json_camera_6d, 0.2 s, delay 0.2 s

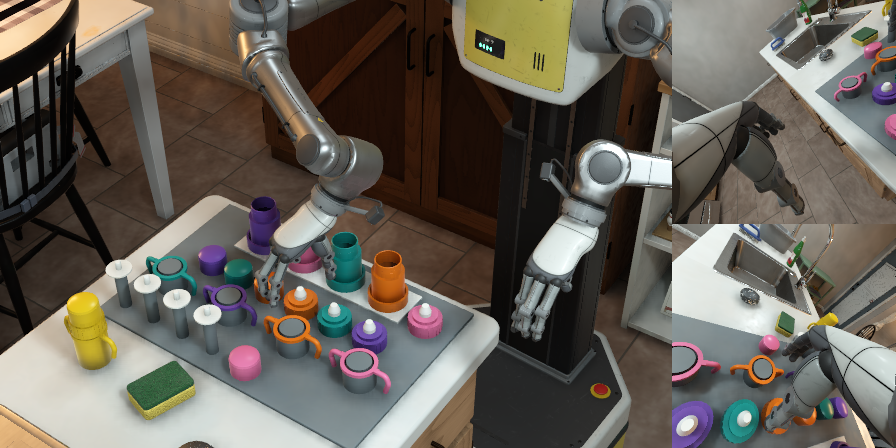R -56 102 1859, 3 77 64, -90 30 -32, 94, tips 10 -4 134, 26 106 136, 6 105 136, -11 43 71. L 316 123 1713, 3 78 63, 63 -50 60, 104, tips 9 10 133, 25 -112 135, 7 -113 135, -11 -113 131. Base. Camera 1366, -3 -78 -63
{"right": {"position": [-0.056, 0.102, 1.859], "rotation": [0.439, 0.564, -0.700, -0.898, 0.304, -0.318], "gripper": 0.094, "thumb": [0.010, -0.004, 0.134], "index": [0.026, 0.106, 0.136], "middle": [0.006, 0.105, 0.136], "ring": [-0.011, 0.043, 0.071]}, "left": {"position": [0.316, 0.123, 1.713], "rotation": [-0.780, -0.378, 0.499, 0.625, -0.503, 0.597], "gripper": 0.104, "thumb": [0.009, 0.010, 0.133], "index": [0.025, -0.112, 0.135], "middle": [0.007, -0.113, 0.135], "ring": [-0.011, -0.113, 0.131]}, "base": [0.000, 0.000, 0.000]}

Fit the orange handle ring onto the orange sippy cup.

{"right": {"position": [-0.074, 0.150, 1.854], "rotation": [0.440, 0.556, -0.706, -0.898, 0.297, -0.326], "gripper": 0.095, "thumb": [0.009, -0.004, 0.134], "index": [0.026, 0.106, 0.136], "middle": [0.006, 0.106, 0.136], "ring": [-0.011, 0.043, 0.071]}, "left": {"position": [0.315, 0.123, 1.713], "rotation": [-0.780, -0.378, 0.499, 0.626, -0.503, 0.596], "gripper": 0.104, "thumb": [0.009, 0.010, 0.133], "index": [0.025, -0.112, 0.135], "middle": [0.007, -0.113, 0.135], "ring": [-0.011, -0.113, 0.131]}, "base": [0.000, 0.000, 0.000]}
